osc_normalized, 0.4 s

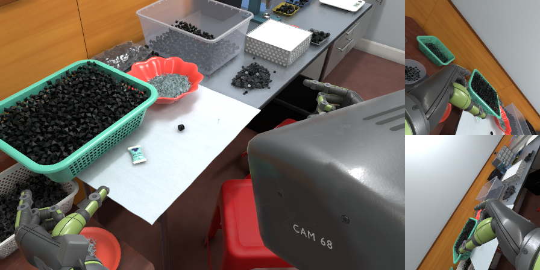R 243 -442 299, 87 48 9, 48 -88 1, 72, tips 15 -12 123, 15 106 124, 6 44 74, -10 40 66, -21 39 60. L 443 -3 282, 59 -80 -12, -79 -60 10, 71, tips 15 12 123, 16 -104 124, 6 -44 82, -10 -39 74, -21 -38 76. Camera 82 163 725, 42 -61 -67, -80 -59 4

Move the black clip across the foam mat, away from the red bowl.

[0.013, 0.003, -0.005, -0.017, -0.006, 0.014, -0.24, 0.001, 0.073, 0.006, -0.001, -0.070, 0.004, 0.000, 0.000, 0.000, 0.000, 0.000, 0.000, 0.000, 0.000, 0.000, 0.010, -0.003, -0.008, 0.022, -0.001, 0.001, -0.24, 0.001, -0.073, 0.006, -0.001, 0.070, 0.004, 0.000, -0.001, -0.026, 0.000, -0.007, -0.026, -0.005, -0.005, -0.023]
